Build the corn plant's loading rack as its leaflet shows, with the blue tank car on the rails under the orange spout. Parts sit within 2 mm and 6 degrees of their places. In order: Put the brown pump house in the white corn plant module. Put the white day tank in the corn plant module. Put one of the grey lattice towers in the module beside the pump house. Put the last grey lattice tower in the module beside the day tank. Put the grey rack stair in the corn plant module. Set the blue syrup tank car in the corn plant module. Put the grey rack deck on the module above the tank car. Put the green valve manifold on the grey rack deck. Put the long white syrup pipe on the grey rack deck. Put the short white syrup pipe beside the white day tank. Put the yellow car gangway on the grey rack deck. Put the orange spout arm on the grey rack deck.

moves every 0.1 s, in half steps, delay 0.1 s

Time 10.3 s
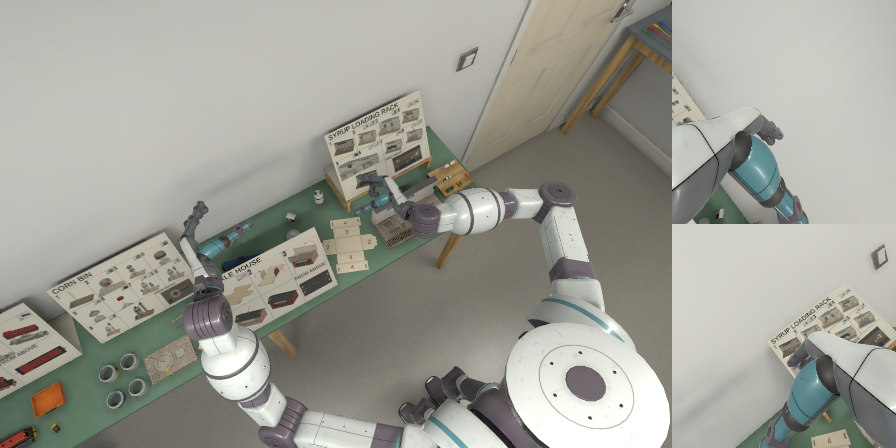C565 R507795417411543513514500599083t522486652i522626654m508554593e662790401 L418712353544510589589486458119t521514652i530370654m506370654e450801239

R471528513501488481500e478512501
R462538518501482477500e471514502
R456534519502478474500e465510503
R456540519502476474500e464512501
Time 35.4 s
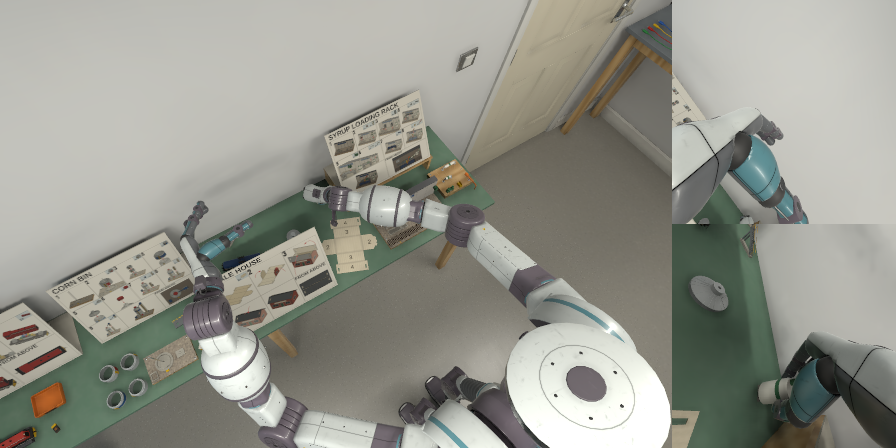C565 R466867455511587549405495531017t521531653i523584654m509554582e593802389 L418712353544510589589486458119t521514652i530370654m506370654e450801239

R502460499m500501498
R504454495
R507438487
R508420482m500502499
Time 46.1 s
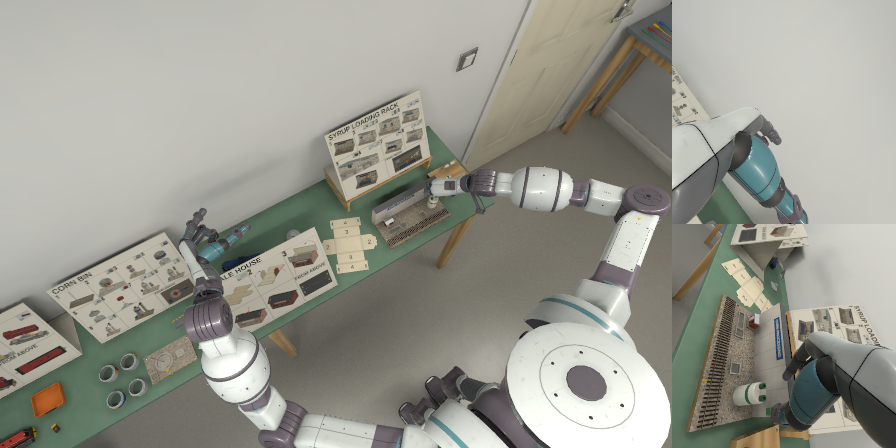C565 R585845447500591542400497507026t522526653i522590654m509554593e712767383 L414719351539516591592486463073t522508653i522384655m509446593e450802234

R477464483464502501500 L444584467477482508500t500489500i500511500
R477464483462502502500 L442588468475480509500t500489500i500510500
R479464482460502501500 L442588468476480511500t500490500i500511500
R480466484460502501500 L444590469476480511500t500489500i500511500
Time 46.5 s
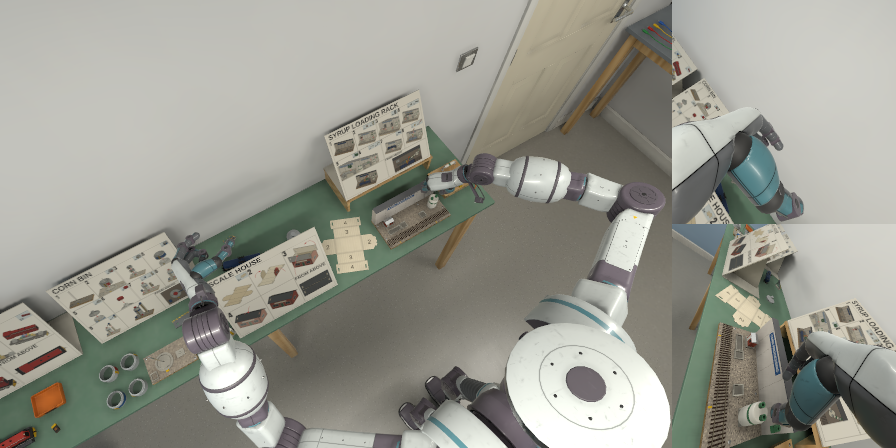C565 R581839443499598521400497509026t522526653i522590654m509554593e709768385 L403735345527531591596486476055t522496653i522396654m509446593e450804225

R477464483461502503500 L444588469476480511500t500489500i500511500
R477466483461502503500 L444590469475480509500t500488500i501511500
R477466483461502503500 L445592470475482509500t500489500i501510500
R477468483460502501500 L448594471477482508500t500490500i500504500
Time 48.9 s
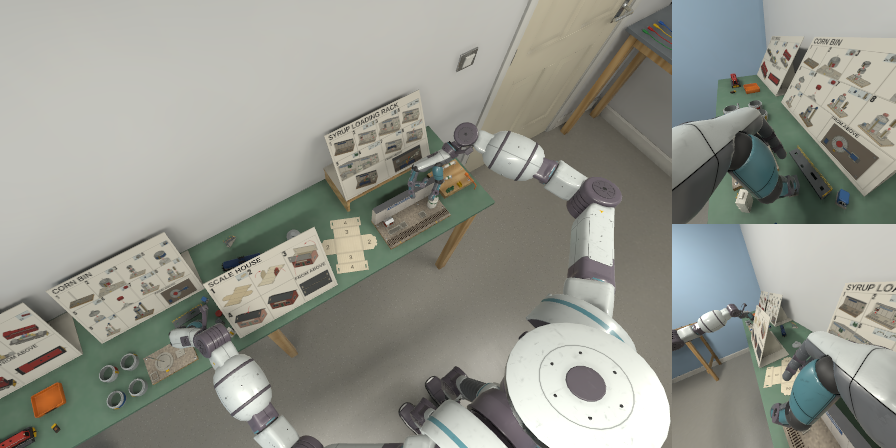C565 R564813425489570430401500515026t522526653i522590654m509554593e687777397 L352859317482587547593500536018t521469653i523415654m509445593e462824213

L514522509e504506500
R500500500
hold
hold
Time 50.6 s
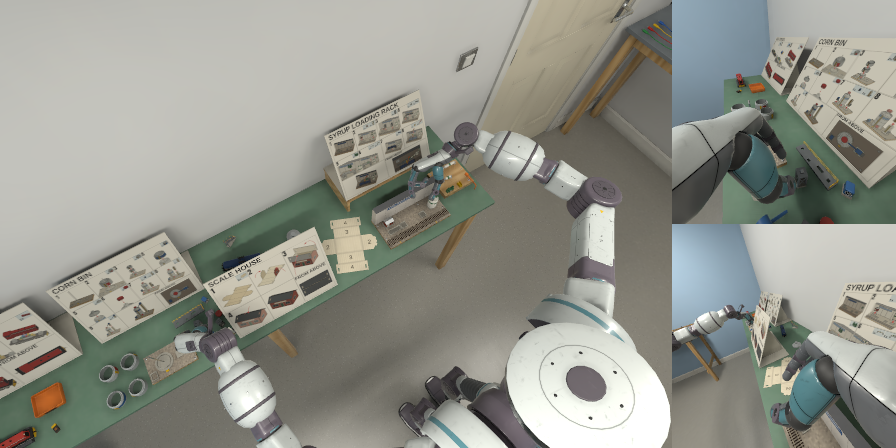C565 R564813425489570430401500515026t522526653i522590654m509554593e687777397 L355856312481587546593501537018t521469653i523415654m509445593e463824207

L488534532
L486536533
L490534524
L494528514
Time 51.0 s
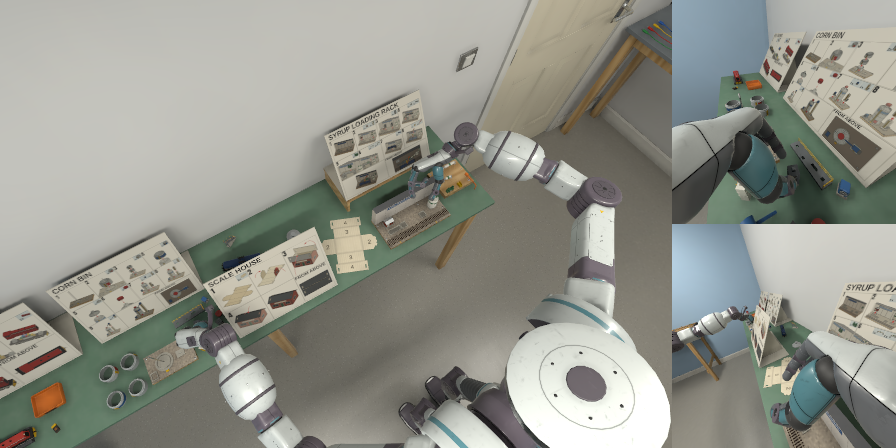C565 R564813425489570430401500515026t522526653i522590654m509554593e687777397 L353862317481587546593500538018t521469653i523415654m509445593e463825214

L497524506
L498522505
L499516503
hold
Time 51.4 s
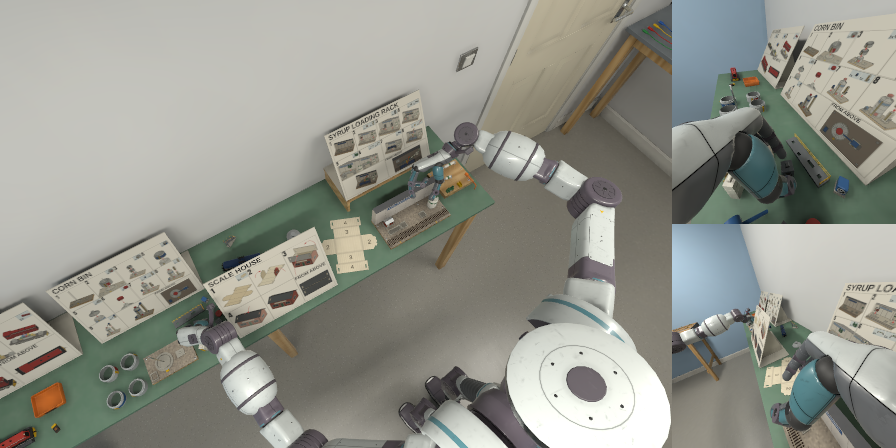C565 R564813425489570430401500515026t522526653i522590654m509554593e687777397 L352867319481587546593500538018t521469653i523415654m509445593e464826217

hold
L500500500500498500500
hold
hold
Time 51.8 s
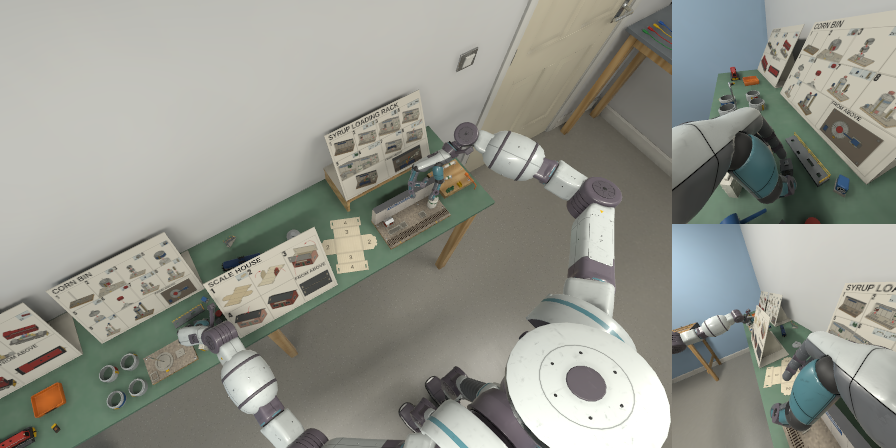C565 R564813425489570430401500515026t522526653i522590654m509554593e687777397 L352868319480587546592500538018t521469653i523415654m509445593e464827218

Lt500497500
Lt500494500i500503500
hold
Lt500495500
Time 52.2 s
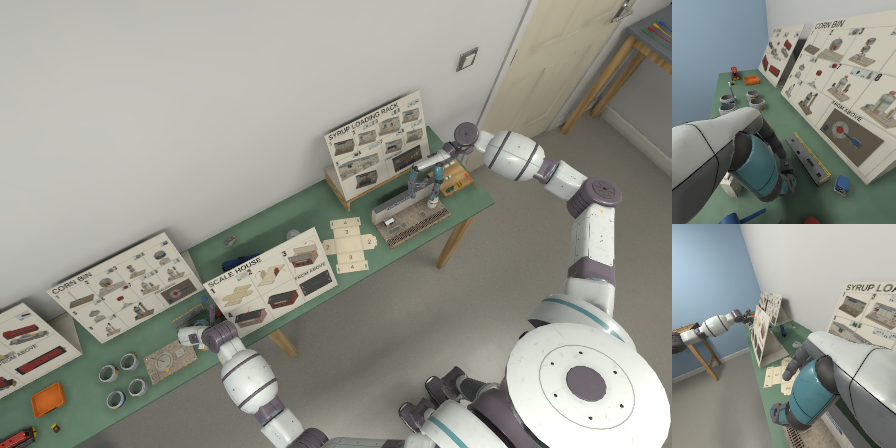C565 R564813425489570430401500515026t522526653i522590654m509554593e687777397 L352868319480587546592500539014t521465653i523416654m509446593e464827218

Lt500496500i500503500
Lt500496500i500503500
Lt500496500
Lt500496500i501503500
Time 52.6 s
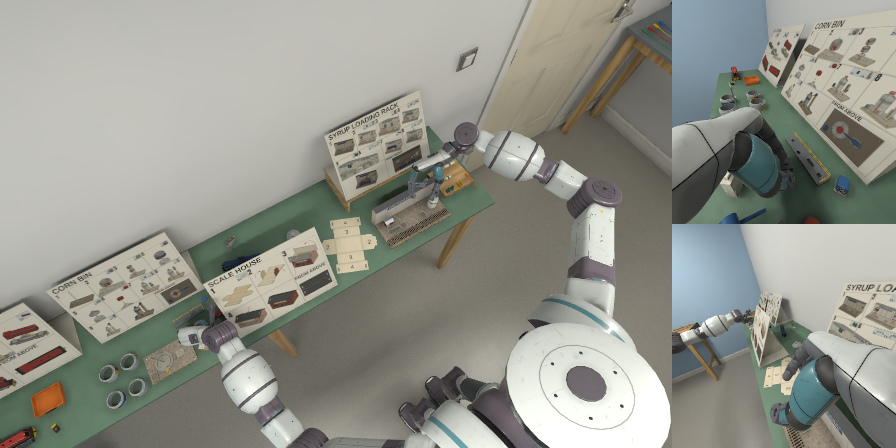C565 R564813425489570430401500515026t522526653i522590654m509554593e687777397 L352868319480587546592500539007t522460653i523420654m509446593e464827218

Lt500496500i501503500
Lt499496500i500503501
Lt499500500i499499500
Lt500497499i500502499m500500499
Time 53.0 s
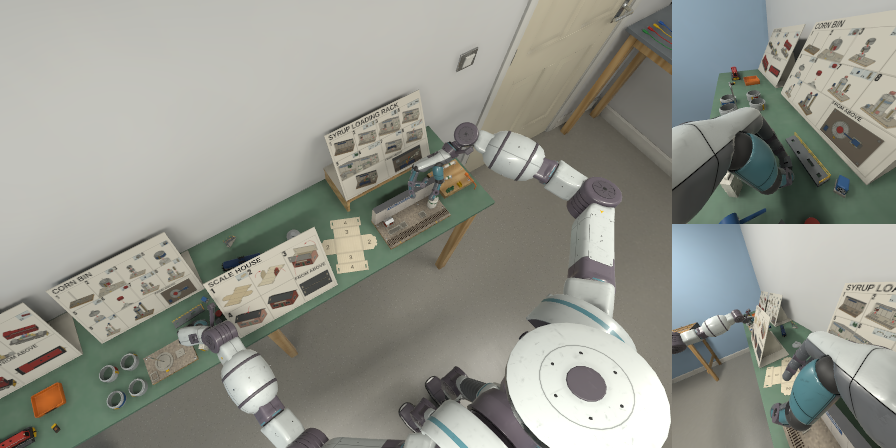C565 R564813425489570430401500515026t522526653i522590654m509554593e687777397 L352868319480587546592500539003t521457654i524422655m509446593e464827218

Lt501494498i501506498m500501496
Lt501492497i501508498
Li501508498m500500496
Lt501493498m500500496
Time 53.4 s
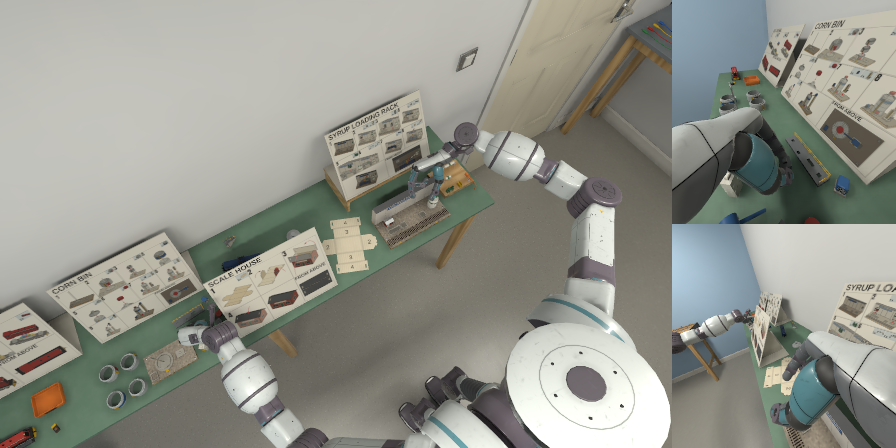C565 R564813425489570430401500515026t522526653i522590654m509554593e687777397 L352868319480587546592500539001t522456653i524423654m509446589e464827218

Lm500500496
Lm500500496
Lm500500496
R502500504 L500498500
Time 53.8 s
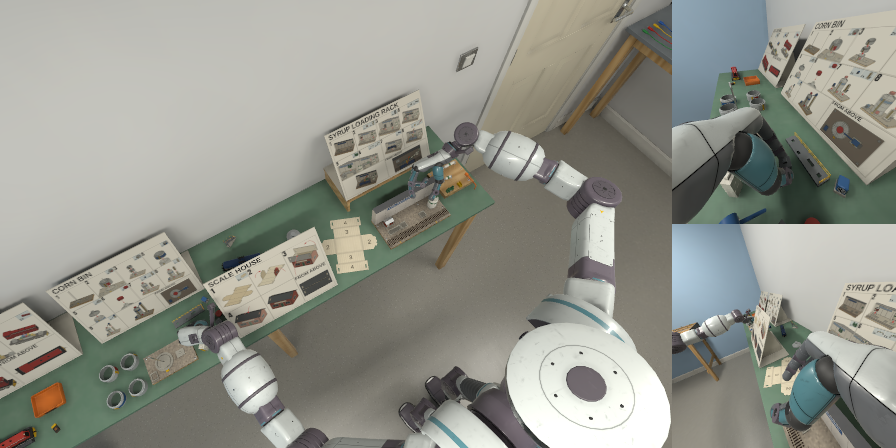C565 R564813425489570430401500515026t522526653i522590654m509554593e687777397 L352868319480587546592500539001t522456653i524423654m509446584e464827218

R513500516 L500486500m500500496
R527500533 L500472500e491488491
R545500555 L502460499500504500500
R559500573 L506456499500510500500m500499498
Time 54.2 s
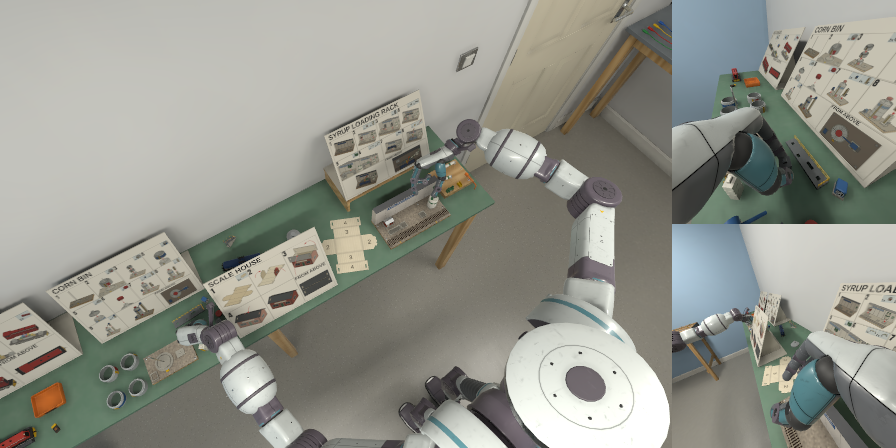C565 R569813431489570430401500515026t522526653i522590654m509554593e687777397 L352863319481587546592501538001t522456653i524423654m509446580e463825216

R565500579e495492503 L510446497500520500500
R560500574502500499500e489490508 L513434495500528500500
R547500559e486492508 L517424493500536500500t501492498i501508498m500499500
R532502539 L519422492500540500500t501491498i501509498
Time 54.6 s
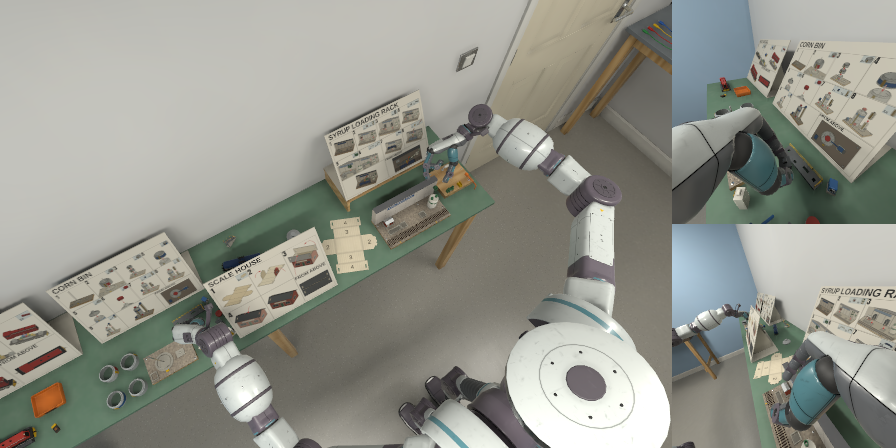C565 R581813446489570430401499515026t522526653i522590654m509554593e686776398 L355851319488587548598501521001t522456653i524423654m509445579e460820208

R516500521 L519416492502540499500t501490497i501510497
L520418494502540499500
L520416496502542499500t501489497i502511497
L524414498502542499500
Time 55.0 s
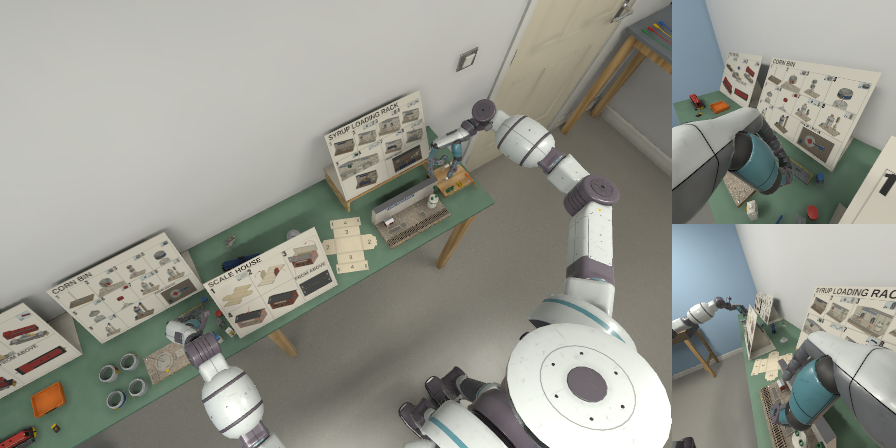C565 R583813448489571430401500515026t522526653i522590654m509554593e684776398 L359836318500587550600502497001t521455653i524423654m509444579e457813201

L540418506502540499500e480456475
L558428519500538500500
L578446535500530500500
L592462548501522497500
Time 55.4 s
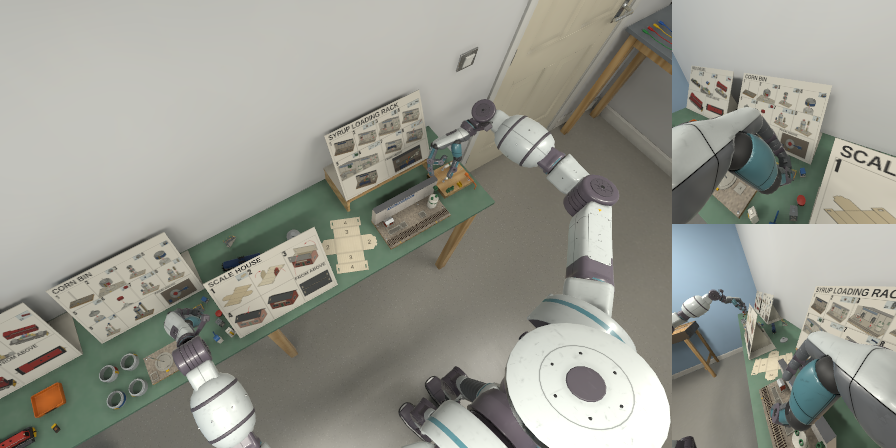C565 R583813448489571430401500515026t522526653i522590654m509554593e684776398 L369821320512587548596503471001t521455653i524423654m509444579e453805196

L600482555501516497500
L601490557501512497500
L601492557502510499500
L600490555500510500500
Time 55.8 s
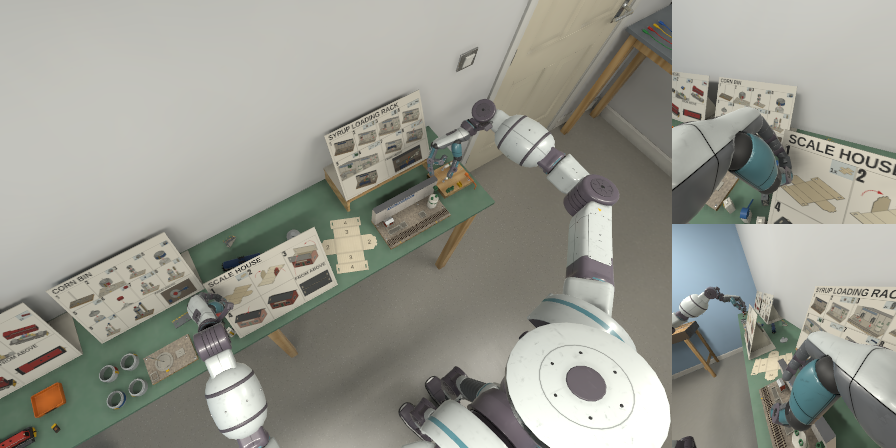C565 R583813448489571430401500515026t522526653i522590654m509554593e685776398 L389817331517587547592502461001t521455653i524423654m509444579e454807197

L600488555499512498500e502512524
L599490558501512497500t502492498i501509498e500512530
L599490558502510499500t502490497i501510497e503514535
R500500500 L600492555500510500500
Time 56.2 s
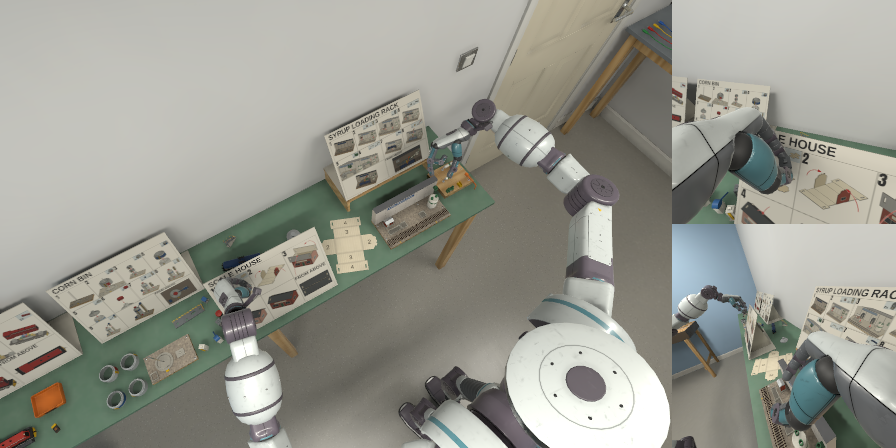C565 R583813448489571430401500515026t522526653i522590654m509554593e685776398 L410815343521587545589502455001t521455653i524423655m509444579e455810202

L600488555500510500500t501491497i501509497
L598492556499510498500t502490497i502510497
L599492558499510498500t501491497i501508497
L599490558500510500500t502490497i502510497
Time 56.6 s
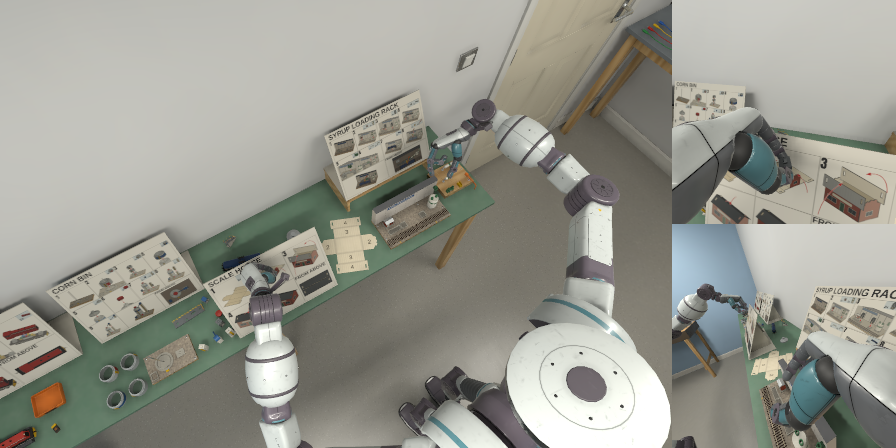C565 R583813448489571430401500515026t522526653i522590654m509554593e685776398 L433812356524587544586502448001t522455653i524424654m509444579e456815214

L600490555500512500500t502491497i501508498
L600490555502512499500t501490497i501510498e507512560
L600490555500510500500t501494498i500506498e508510562
L600492555500510500500t501493498i501508498e513512566
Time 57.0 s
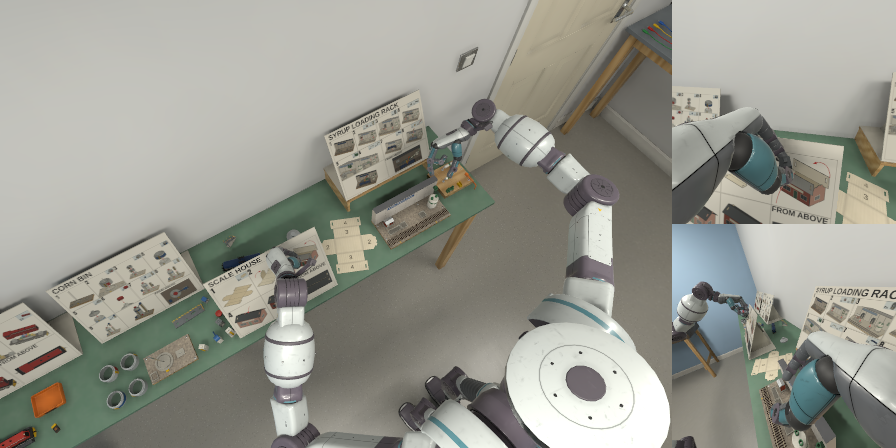C565 R583813448489571430401500515026t522526653i522590654m509554593e685776398 L453811367527587542582502442001t522455653i523423655m509444579e458818226

L598488556499510498500t501494498i501507498e517512570
L598492556499510498500t501495499i501505499e518510572
L598490556500510500500t501496499i501504499m500500501
L600492555500510500500t501495499i501505499m500501502
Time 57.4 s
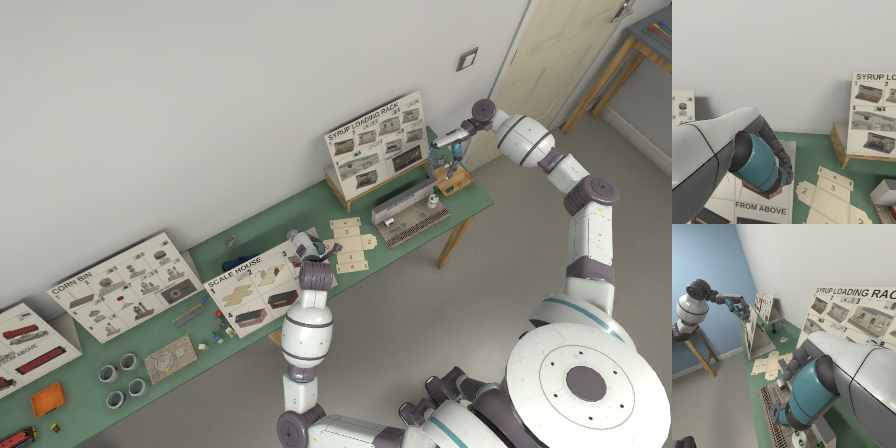C565 R583813448489571430401500515026t522526653i522590654m509554593e685776398 L471809378530587540578502437002t522456653i524423655m509444579e461819237

L600490555502510499500t501495499i500504499
L600490555502510499500
L600490555500510500500i501505499m500500501e528500578
L599490558500510500500t501496499i501505499e529496580
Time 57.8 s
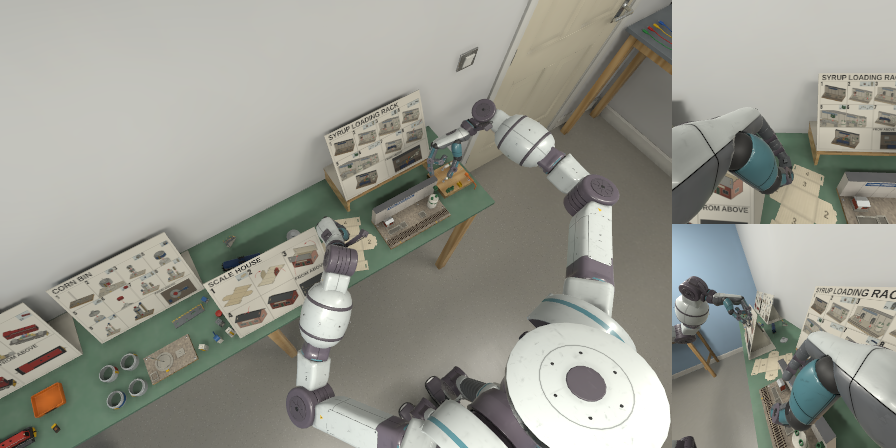C565 R583813448489571430401500515026t522526653i522590654m509554593e685776398 L494807390533586538573502431002t522456653i524423655m509445581e467822257

L599494558500510500500e534496577
L600502555500510500500t500495499
L596516553501510502500t500496499
L590540549502510499500
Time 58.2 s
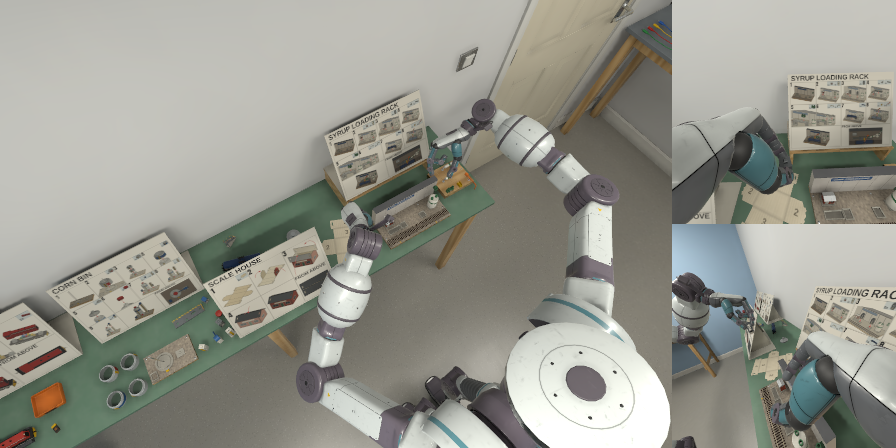C565 R583813448489571430401500515026t522526653i522590654m509554593e685776398 L512806401535587535568502427002t522456653i524423655m509445581e473821269

L578564544502508499500t501495498
L566580539502506499500t501494498i500506498m500500499e541532517
L559590534503506501500t501492498i501508498
L554594532500506500500t501491498i501509498m500499498
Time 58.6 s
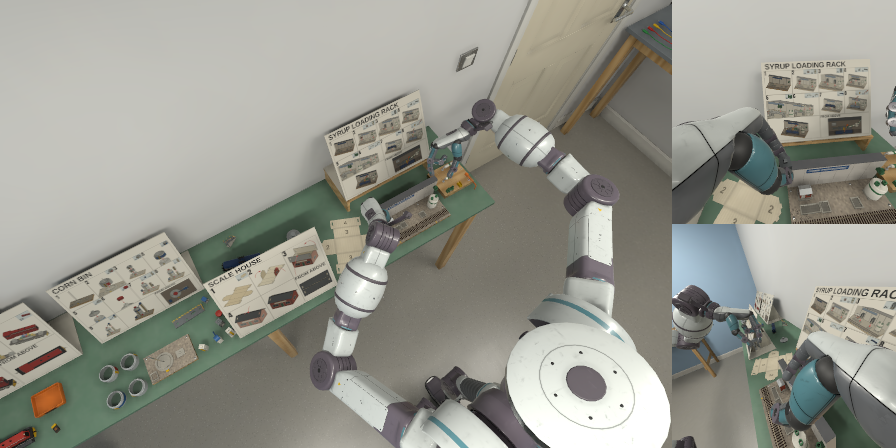C565 R583813448489571430401500515026t522526653i522590654m509554593e685776398 L527820410537587533564502423001t522456653i524423655m509445581e482826276

L556596531500506500500t501490497i501509497
L554594532502506499500t501489497i501511497e540534503
L556598531502506499500e542532502
L553596531502506499500e543530504
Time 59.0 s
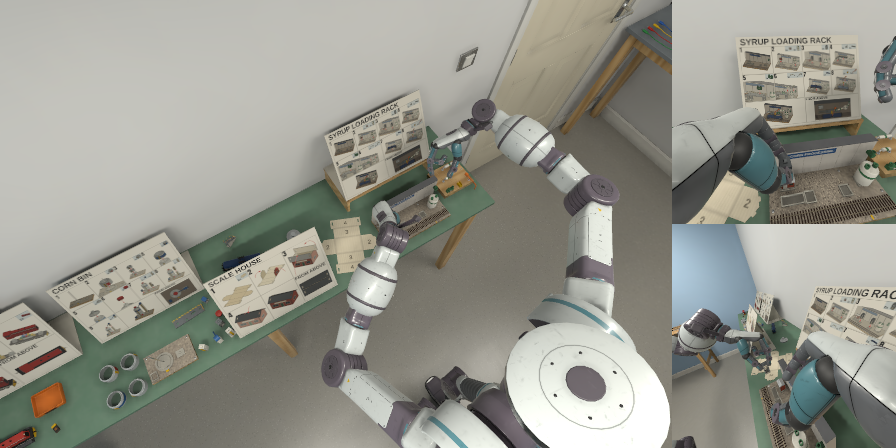C565 R583813448489571430401500515026t522526653i522590654m509554593e685776398 L539839417539587531560502420001t522455653i524424655m509444579e491833278

L550590530503506501500e544528506
L545584525503504501500e540524506
L535564520502504499500
L524542515
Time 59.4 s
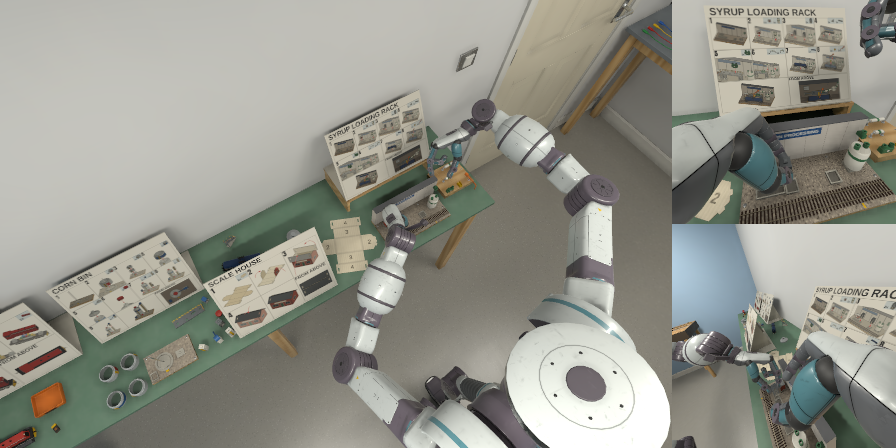C565 R583813448489571430401500515026t522526653i522590654m509554593e685776398 L550859423540587530557502418001t522455653i524424655m509444579e501839280

L511522508
Lt501493498i501507498m500500499
Lt501496499i501504499
Lm500501501
Lm500501502
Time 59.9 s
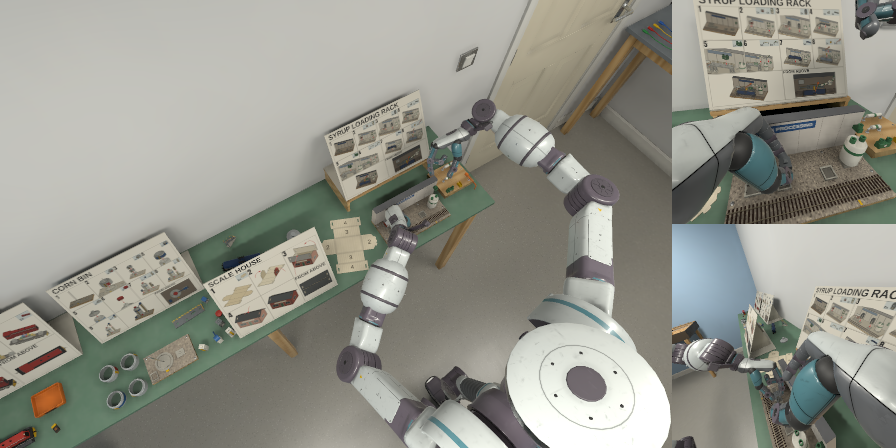C565 R583813448489571430401500515026t522526653i522590654m509554593e685776398 L551861424540586530556503417002t522456653i524423655m509444578e503840280

Lm500501503
L499502498
L497510495500498500500
L497516490502494499500
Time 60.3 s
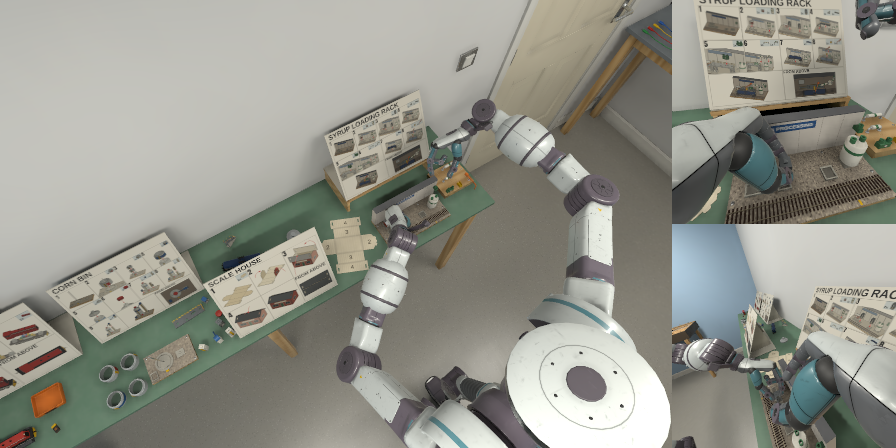C565 R583813448489571430401500515026t522526653i522590654m509554593e685776398 L551862424540586530557503418001t522456653i524423655m509445581e503841279

L498512492
L500504496
hold
hold
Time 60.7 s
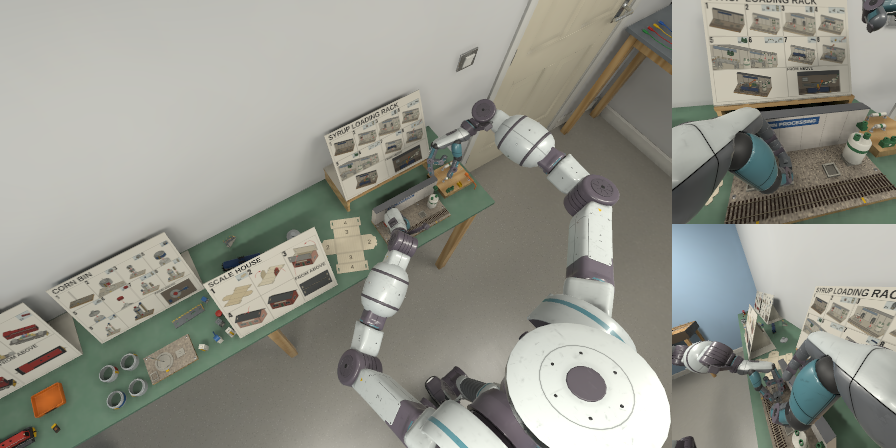C565 R583813448489571430401500515026t522526653i522590654m509554593e685776398 L551863423540586532559503419001t522456653i524423655m509445581e503842278

hold
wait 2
L500502500
L500502500499500503500
L500504500
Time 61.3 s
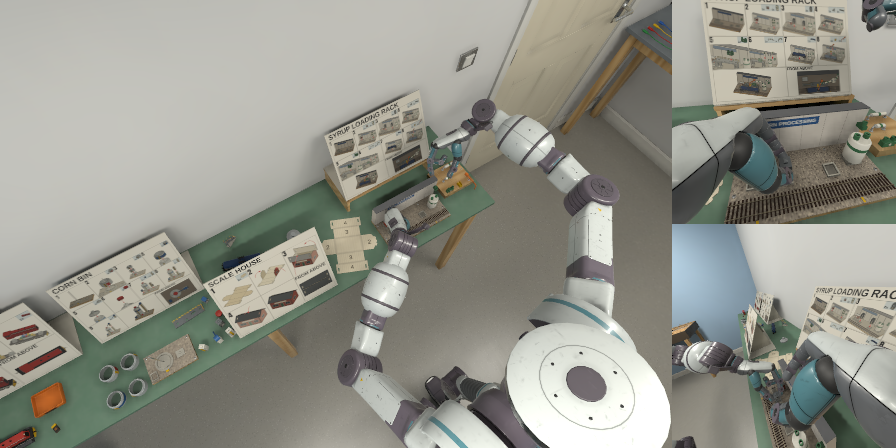C565 R583813448489571430401500515026t522526653i522590654m509554593e685776398 L551864423539586532559503419001t522456653i524423655m509445581e503842278

L501506502
hold
L500500500t501494498i500506498
Lt501493498m500499499
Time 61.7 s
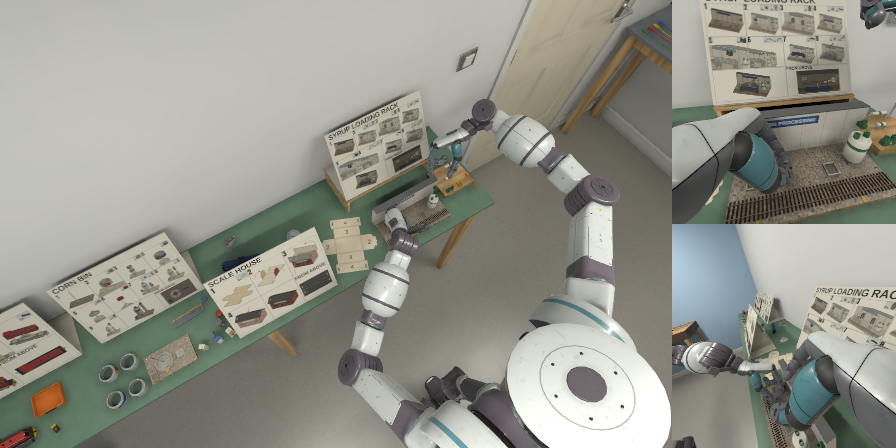C565 R583813448489571430401500515026t522526653i522590654m509554593e685776398 L551864423539586532559503419002t522456653i524423655m509445581e504842278

Lm500499498
hold
Lm500500498
hold
Lt500495499i500504499
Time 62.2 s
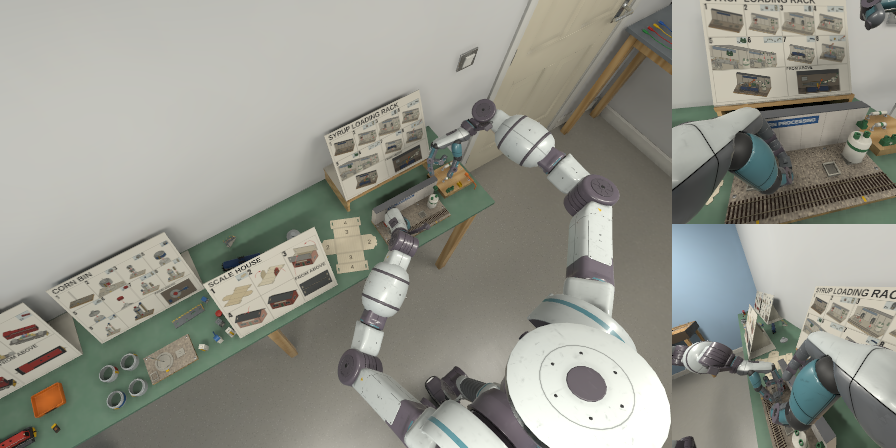C565 R583813448489571430401500515026t522526653i522590654m509554593e685776398 L551864422539586532559503419002t522456653i524423654m509444579e504842278

L498498501500502500500m500500501
Lm500500502
L499498503497502499500
L501500502496504500500
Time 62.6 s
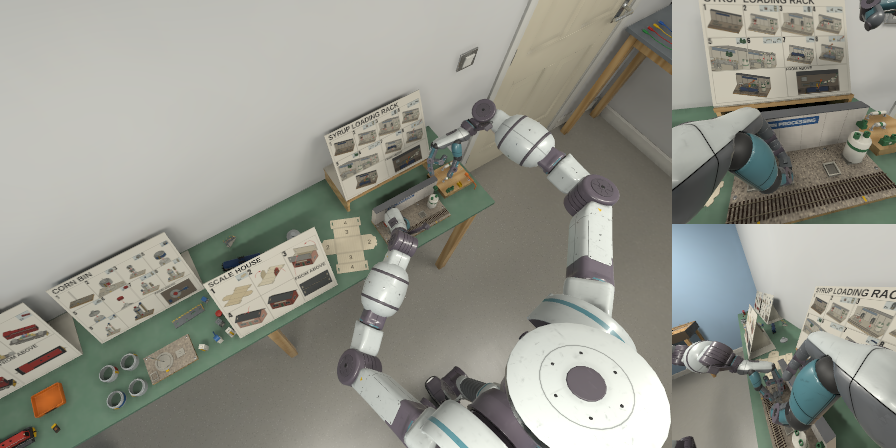C565 R583813448489571430401500515026t522526653i522590654m509554593e685776398 L550864423539587531558503419002t522456653i524423655m509444580e503842278

hold
hold
hold
L502500499
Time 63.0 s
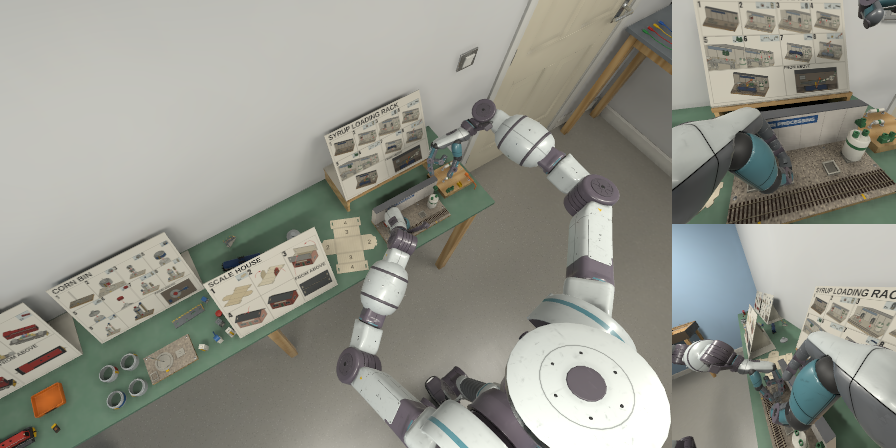C565 R583813448489571430401500515026t522526653i522590654m509554593e685776398 L551864423540587529557502418002t522456654i524423655m509444580e503841279

L502498499499500498500
L504498498498500496500
hold
hold
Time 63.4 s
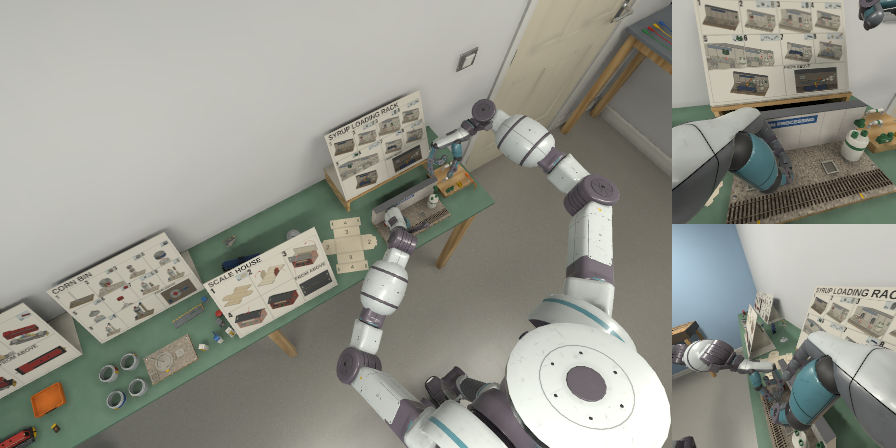C565 R583813448489571430401500515026t522526653i522590654m509554593e685776398 L551863422541587529557500418002t522456654i524423655m509444580e503841279

L499502498
L499504498
L500506500
L500506500
L500508500
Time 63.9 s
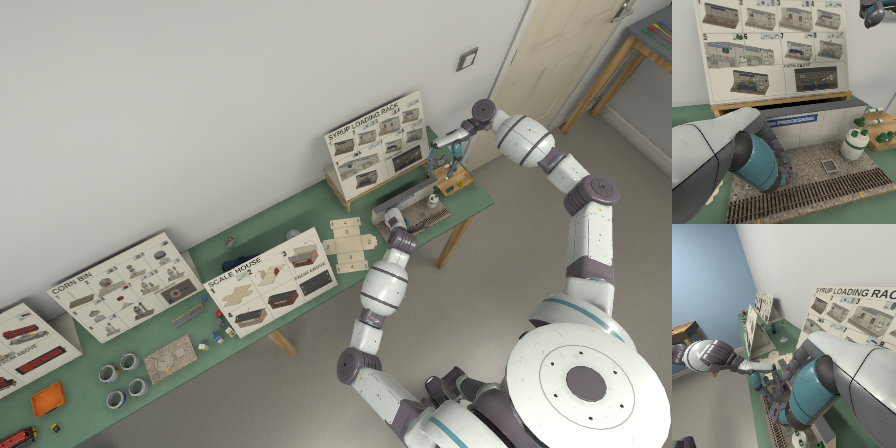C565 R583813448489571430401500515026t522526653i522590654m509554593e685776398 L551864422541587528557500418002t522456654i524423655m509444580e503841279

L500510500
hold
hold
Lt501494498i501506498
